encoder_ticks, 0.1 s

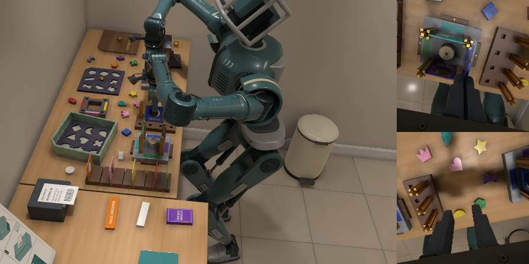R joints 111 52 -104 124 -78 85 80, 366 -188 194, 0 0 -100, -17 -99 0, 26. L joints 105 25 -98 113 102 -83 76, 367 45 188, 0 0 -100, -18 -98 0, 2. Torso joints 340. Base. Camera 509 1291 1223, -19 -72 -67, -98 15 12
3306,2641,868,3460,1158,3020,2957,26,3246,2330,928,3335,3210,1102,2917,2,340,0,0,2048

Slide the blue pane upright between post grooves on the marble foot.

3306,2641,868,3459,1158,3019,2956,26,3227,2329,914,3340,3185,1118,2922,0,340,0,0,2048
